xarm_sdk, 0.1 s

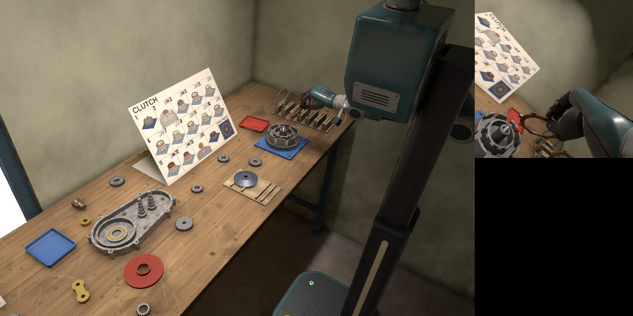R 359 -277 184, 69 -18 -70, 72 8 69, 0, tips 15 39 124, 24 52 125, 6 52 125, -10 42 56, -22 42 51. Base. Camera -135 881 861, 45 -65 -61, -81 -58 2
arm.set_servo_cartesian([359.5, -277.1, 184.4, 135.4, 11.0, 86.0])
arm.set_gripper_position(0)
arm.move_thumb(14.8, 38.7, 123.8)
arm.move_index(24.1, 51.5, 125.2)
arm.move_middle(5.9, 52.4, 125.0)
arm.move_ring(-10.4, 42.2, 56.0)
arm.move_little(-22.0, 41.8, 50.7)
base.move(0.0, 0.0, 0.0)

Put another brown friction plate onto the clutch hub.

arm.set_servo_cartesian([362.6, -263.3, 176.4, 125.8, 8.3, 86.4])
arm.move_thumb(16.3, 51.4, 118.9)
arm.move_index(22.2, 45.0, 122.5)
arm.move_middle(5.5, 47.7, 121.8)
arm.move_ring(-10.6, 42.5, 55.7)
arm.move_little(-21.6, 41.8, 50.6)
